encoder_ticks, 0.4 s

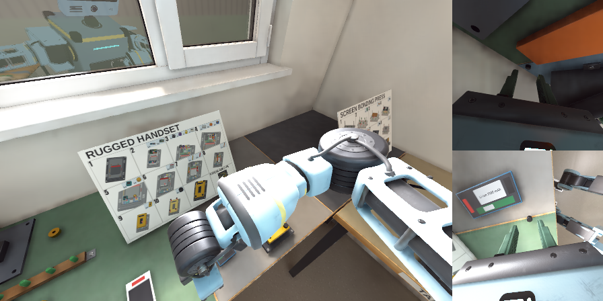R joints 111 3 -105 117 -100 78 -3, 290 44 50, 0 1 -100, -88 -47 0, 40. L joints 84 95 -92 90 37 -52 -79, 360 784 43, 21 68 -70, -95 30 0, 39. Torso joints 422. Base. Head -3 41. Camera 190 -4 538, 75 -4 -66, -5 -100 0
3315,2082,853,3376,906,2934,2017,40,3003,3126,1005,3071,2466,1454,1150,39,422,0,0,2048,2015,2517

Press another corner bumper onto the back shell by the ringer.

3290,2082,848,3373,883,2944,2181,30,3002,3126,1005,3071,2466,1455,1149,39,422,0,0,2048,2016,2517
